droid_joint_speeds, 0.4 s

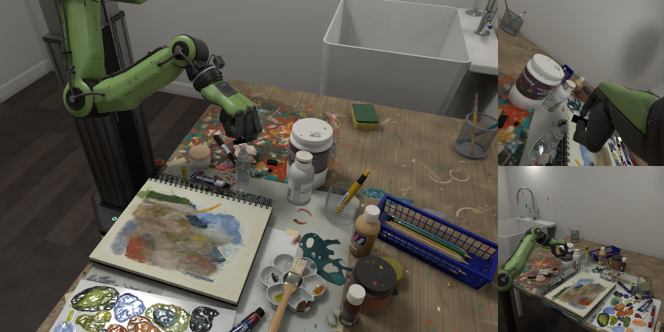R joints 6 29 120 -79 27, 523 -341 902, 22 -23 -95, 91 -31 28, 2, tips 17 34 106, 19 57 108, 7 44 65, -10 42 58. Torso joints 679. Camera 736 -957 1405, -23 71 -66, 95 32 1

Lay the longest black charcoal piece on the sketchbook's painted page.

[0.06, 0.26, -0.56, -0.15, 0.24, 1.00, 0.000, 0.000, 0.000, 0.003, -0.003, 0.000, 0.000, 0.002, -0.002, 0.000, 0.000, 0.000, 0.000]
